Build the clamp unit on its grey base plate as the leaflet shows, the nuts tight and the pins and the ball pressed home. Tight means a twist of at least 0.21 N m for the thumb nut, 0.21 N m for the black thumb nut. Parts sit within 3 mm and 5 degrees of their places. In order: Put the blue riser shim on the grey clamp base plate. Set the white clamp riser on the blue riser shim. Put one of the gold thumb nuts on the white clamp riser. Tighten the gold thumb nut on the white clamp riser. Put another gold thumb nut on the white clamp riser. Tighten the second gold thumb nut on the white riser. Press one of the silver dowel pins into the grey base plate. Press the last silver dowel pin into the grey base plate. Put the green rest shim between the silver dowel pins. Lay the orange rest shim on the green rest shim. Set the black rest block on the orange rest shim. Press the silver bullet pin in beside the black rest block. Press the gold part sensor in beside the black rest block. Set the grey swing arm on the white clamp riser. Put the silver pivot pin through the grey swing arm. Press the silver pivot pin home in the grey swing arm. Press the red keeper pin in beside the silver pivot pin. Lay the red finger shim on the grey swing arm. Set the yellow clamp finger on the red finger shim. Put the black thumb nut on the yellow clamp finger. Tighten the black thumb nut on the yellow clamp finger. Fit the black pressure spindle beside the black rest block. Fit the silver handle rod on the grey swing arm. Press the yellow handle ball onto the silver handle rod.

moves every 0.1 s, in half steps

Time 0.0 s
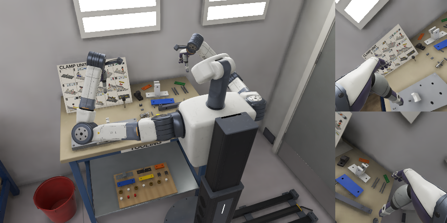C539 R530686591500600500469500595096t515488623i521606624m504606625r487607622l472604602e600692563 L422677521500600500531500405096t515512623i521394624m504394625r487393622l472396602e416692448

hold
R500496500 L500496500
R500488500e500488500 L500488500e500488500
R500476500e500476500 L500478500e500476498
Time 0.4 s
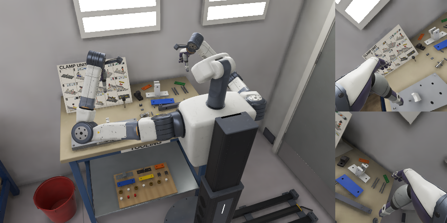C539 R530684591500600500469500595096t515488623i521606624m504606625r487607622l472604602e600692563 L422676521500600500531500405096t515512623i521394624m504394625r487393622l472396602e416691448

R500464500e500464500 L500464500e500464498
R500456500e500456500 L500454500e500456502
R500446500e498448500 L500444500e499450508
R500444500e498448502 L500444500e501452510
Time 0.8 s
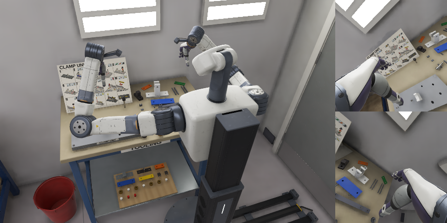C539 R530674591500600500469500595096t515488623i521606624m504606625r487607622l472604602e599683563 L422665521500600500531500405096t515512623i521394624m504394625r487393622l472396602e416683449

R500452500e498454500 L500454500e500456502
R500456500e500456500 L500458500e500456500
R500460500e502458500 L500458500e500456498
R500458500e500456500 L500456500e500456498
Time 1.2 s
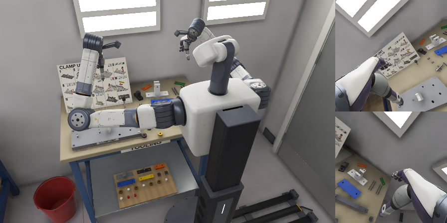C539 R530665591500600500469500595096t515488623i521606624m504606625r487607622l472604602e599673563 L422656521500600500531500405096t515512623i521394624m504394625r487393622l472396602e416673449

R500456500e500456500 L500456500e500454498
R500454500e500454500 L500456500e500454498
R500452500e500452500 L500452500e500454502
R500452500e500454500 L500452500e500454502
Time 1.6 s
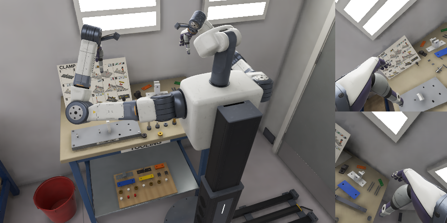C539 R530655591500600500469500595096t515488623i521606624m504606625r487607622l472604602e599664563 L422647521500600500531500405096t515512623i521394624m504394625r487393622l472396602e416664449

R500456500e500456500 L500456500e500456500
R500458500e500458500 L500458500e500456496
R500456500e500456500 L500456500e500454498
R500456500e500456500 L500456500e500456500
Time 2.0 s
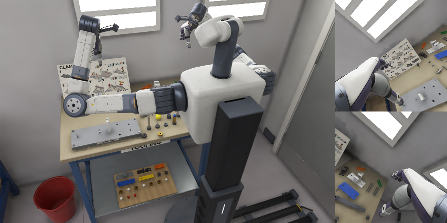C539 R530646591500600500469500595096t515488623i521606624m504606625r487607622l472604602e599655563 L422638521500600500531500405096t515512623i521394624m504394625r487393622l472396602e416655449

R500456500e500456500 L500456500e500458500
R500460500e502458500 L500460500e500458496
R500468500e504464498 L500468500e499460490
R500478500e504476498 L500478500e499472490
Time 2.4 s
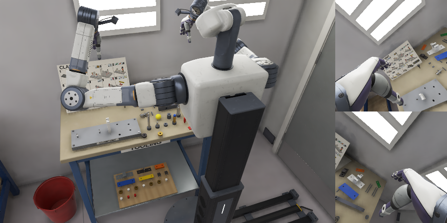C539 R530639591500600500469500595096t515488623i521606624m504606625r487607622l472604602e599646563 L422630521500600500531500405096t515512623i521394624m504394625r487393622l472396602e416646448

hold
R500498500
hold
hold
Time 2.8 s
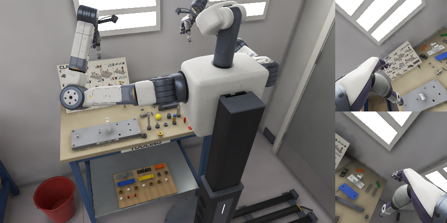C539 R530638591500600500469500595096t515488623i521606624m504606625r487607622l472604602e600645563 L422630521500600500531500405096t515512623i521394624m504394625r487393622l472396602e416644448

hold
hold
B500498505
B500493518
B500485536
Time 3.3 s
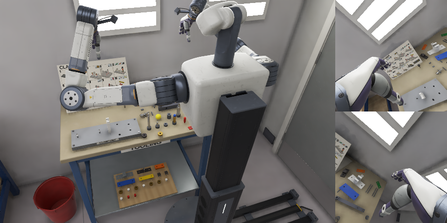C539 R528638591500600500467500594096t515488623i521606624m504606625r487607622l472604602e598645564 L422630519500600500533500406096t515512623i521394624m504394625r487393622l472396602e417644445

B500479551
B499476558
B497476558
B497480551
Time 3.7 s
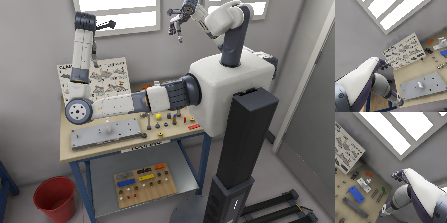C539 R514638586500600500452500587096t515488623i521606624m504606625r487607622l472604602e587645572 L421629498500600500549500413096t515512623i521394624m504394625r487393622l472396602e428644424

B498486537
L496502502 B498493519
hold
hold
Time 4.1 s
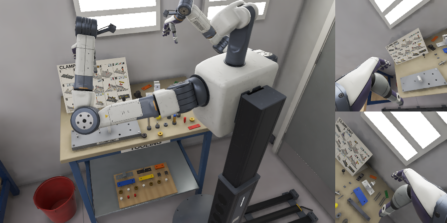C539 R508638583500600500445500584096t515488623i521606624m504606625r487607622l472604602e582645574 L422629488500600500555500416096t515512623i521394624m504394625r487393622l472396602e434644415

hold
hold
hold
hold
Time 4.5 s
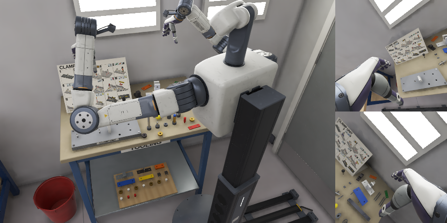C539 R508638583500600500446500584096t515488623i521606624m504606625r487607622l472604602e582645574 L421629488500600500554500416096t515512623i521394624m504394625r487393622l472396602e434644416

Lr500504501
Li501500500m501500500r500524499l501512505
Li502500500m502500500r501557481l505543504
Li502500500r502559455l507562480
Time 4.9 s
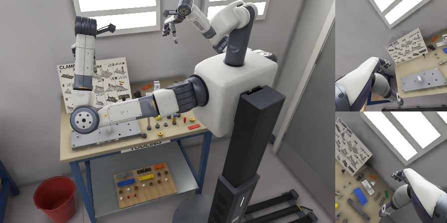C539 R508638583500600500446500584096t515488623i521606624m504606625r487607622l472604602e582645574 L421629488500600500554500416096t515512623i522395624m505394625r487424619l474414608e434644416

Lr502536451l505549456
Lr501510469l502520460
Ll500501478
Lr501500498l501500494
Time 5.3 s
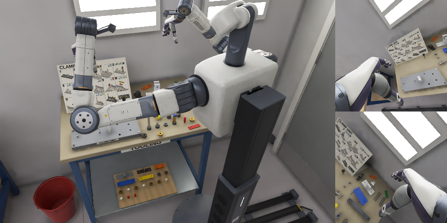C539 R508638583500600500446500584096t515488623i521606624m504606625r487607622l472604602e582645574 L422629488500600500554500416096t515512623i523394624m506394625r489460571l478461564e434644416

L500498500t500492501i500511501m500508500r501500495l501500495
L502488502t500488501i500515501m500512500
L509488511500502500500t500487501i501513500m500512500e498484504
L525514531500504500500t500493500i501504500m500510500e499480488
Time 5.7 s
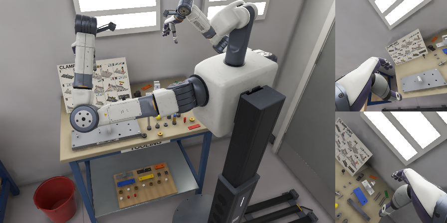C539 R508638583500600500446500584096t515488623i521606624m504606625r487607622l472604602e582645574 L422628489500600500554500416079t515501624i523409625m506405625r490460566l479461560e433643417

L541544549500506500500t500494500i500503500m500505500e503480476
L551564562500508500500t500498500m501500500e501498492
L553570566500508500500t500491500i500506500m500503500r500499499l500499499
L553576566500508498500t500498500i500501500m500501500r499500500l500499500
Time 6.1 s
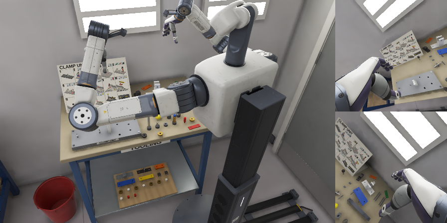C539 R508638583500600500446500584096t515488623i521606624m504606625r487607622l472604602e582645574 L431639501500600499550500413069t515495624i524413625m506409625r490460566l479461559e434642416

L553574566500508498500i500499500m500502500
L555574567502508500500t500503500r500500501l500500501
L553572566502508500500
L555572565500510500500
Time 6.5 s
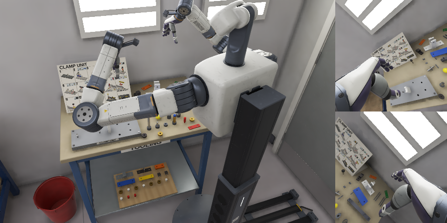C539 R508638583500600500446500584096t515488623i521606624m504606625r487607622l472604602e582645574 L442654514500600500545500411068t515494624i524412625m506411625r490460566l479461560e433650425

L553572564500510500500
L553572566500508500500
L553572566500508500500
L553572564502508500500
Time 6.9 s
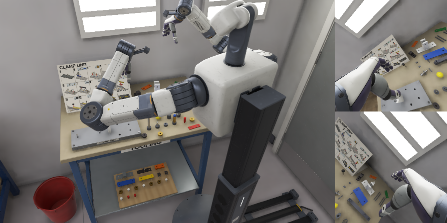C539 R508638583500600500446500584096t515488623i521606624m504606625r487607622l472604602e582645574 L453669528500600499539499408068t515495624i524412625m506411625r490460566l479461560e436659437

L553572564502508500500
L553570564500508500500
L553572564500508500500
L553572564502508500500
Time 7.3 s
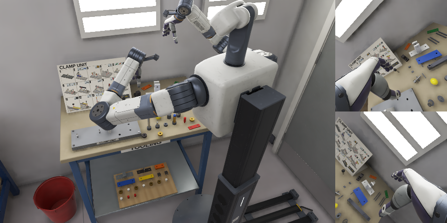C539 R508638583500600500446500584096t515488623i521606624m504606625r487607622l472604602e582645574 L463682539500600499534499406068t515495624i524412625m506411625r490460566l479461560e441668449

L553572564502508500500
L551572564500508500500
L553572564500508500500e535530550
L553572564500508500500
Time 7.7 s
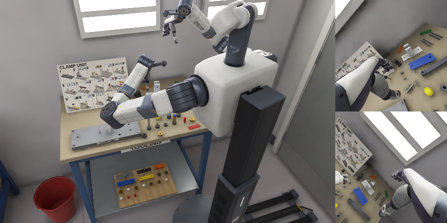C539 R508638583500600500446500584096t515488623i521606624m504606625r487607622l472604602e582645574 L475699554500600499528499404068t515495624i524412625m506411625r490460566l479461560e448675459

L553572566502508500500
L553572566502508500500
L553574566502508500500
L551572564500508500500
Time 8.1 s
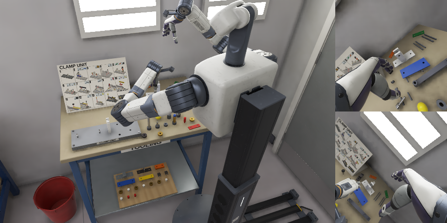C539 R508638583500600500446500584096t515488623i521606624m504606625r487607622l472604602e582645574 L486714568500600499522499403068t515495624i524412625m506411625r490460566l479461560e457681470

L551574562500508500500
L548574560502508500500
L544576555502506500500
L535574544502506500500
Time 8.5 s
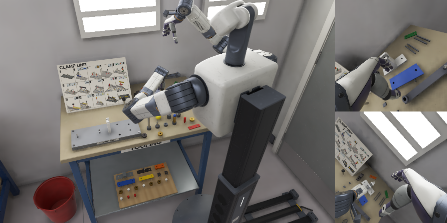C539 R508638583500600500446500584096t515488623i521606624m504606625r487607622l472604602e582645574 L496729580500600499517499401068t515495624i524412625m506411625r490460566l479461560e469685480

L526570533e538510524
L516562522502502500500
L507548513
L502532502
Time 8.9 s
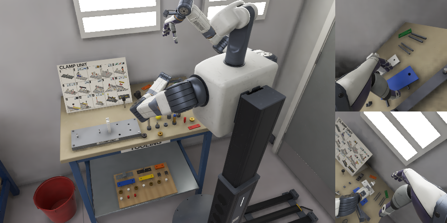C539 R508638583500600500446500584096t515488623i521606624m504606625r487607622l472604602e582645574 L500742586500600499515499401068t515495624i524412625m506411625r490460566l479461560e476687483

L500520500
hold
hold
hold
hold
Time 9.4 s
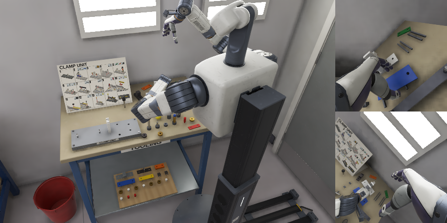C539 R508638583500600500446500584096t515488623i521606624m504606625r487607622l472604602e582645574 L500744586500600500515500401068t515495624i524412625m506411625r490460566l479461560e476688483

hold
L500512498
L500524496498502500500
L502526496
L500520500
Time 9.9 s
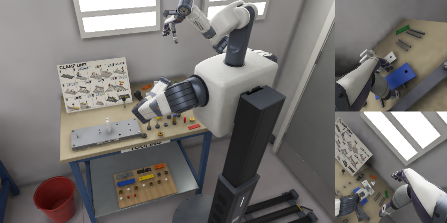C539 R508638583500600500446500584096t515488623i521606624m504606625r487607622l472604602e582645574 L500748585500600499514499401068t515495624i524412625m506411625r490460566l479461560e477689483

hold
L500504500
hold
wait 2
Lt500488500i500512500m500512500
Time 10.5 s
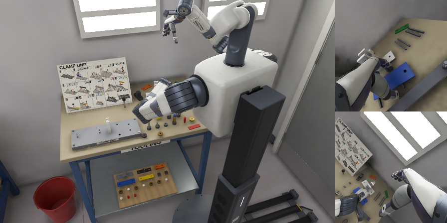C539 R508638583500600500446500584096t515488623i521606624m504606625r487607622l472604602e582645574 L500749585500600499514499401068t515495624i524412625m506411625r490460566l479461560e478689483

hold
Lt500499500i500500499m500501500
Lt501489499i500504500m500504499r500500498l500500499
Lt502473495i499512499m500512497r500500497l500500497
